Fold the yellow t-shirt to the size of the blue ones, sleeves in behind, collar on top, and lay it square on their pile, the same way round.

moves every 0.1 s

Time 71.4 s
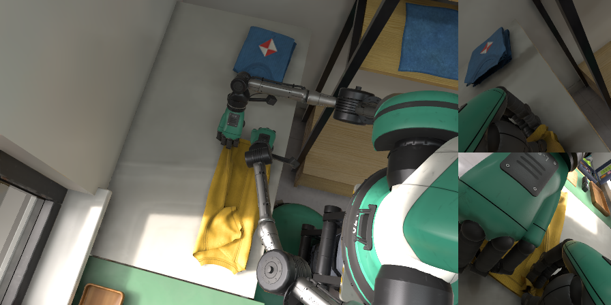C571 R503799366499600500474500403013t515533625i521561625m504560625r487558622l472560609e584737366 L529799358500600500474500404005t514465625i521446626m504444626r488445622l472441609e527724257

Rt500505500i500495500m500496501r500494500l500494500 Li500507499m500506500r500506499l500505500
Rt500505500i500495500m500496500r500494500l500494500 Lt501498499i500506498m500506499r500506500l500505500
Rt499505500i500495500m500495500r500494500l500494500 Lm500506499r500505500l500505500
Rt499506500i500494500m500495500r500494500l500494500 Lt501496499i500502499l500505500
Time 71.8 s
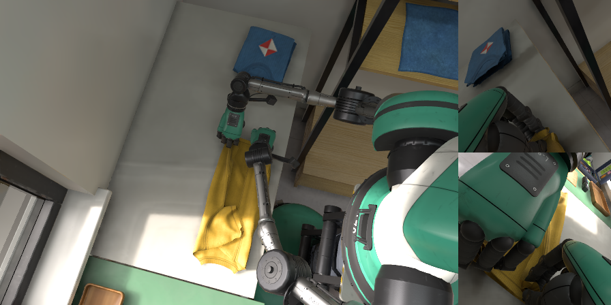C571 R503799366499600500474500403003t515538625i521555626m504556625r487551622l472553610e584737366 L529799359500600500474500404002t514466625i521450625m504450625r487452622l472447609e527724257

Rt500506499i500494499m500495500r500495500 Lt502479493i499510496m501504498l500505500
R501502501t500508499i500493498m500501500 Lt505463483i498519491m501507495
Rt500506499i500496499m500499500 Lt507454472i497525487m501511493
Rt502521492i499489496m500495498 Li497526486
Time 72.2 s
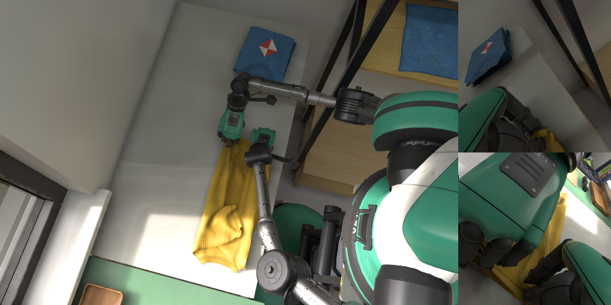C571 R503799366499600500474500403000t515539626i521553626m504555625r487547622l472549610e584737366 L529799359500600500474500404000t514462624i521449626m505450625r487453621l472451609e528724257

Rt505537480i498479490m501489495 Lt508455472m501512493
R501503501t507547469i497472485m501486493 Lt508456473
Rt507546470
L499502500i497528485m503511494
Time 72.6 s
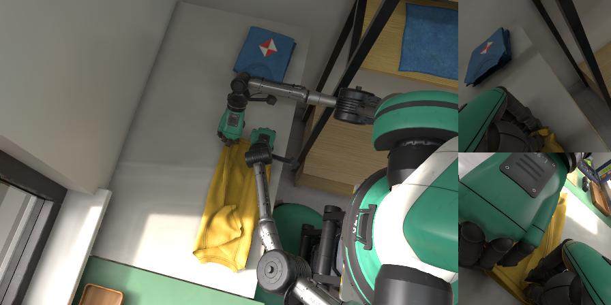C571 R503799366500600500474500403000t515544624i521553626m502552624r487547622l472549610e584737366 L529799359500600500474500404000t514459623i521449626m502451624r487453621l472451609e528724257

hold
Rt507542472 L500503500
Li496528485m499513493
hold
hold
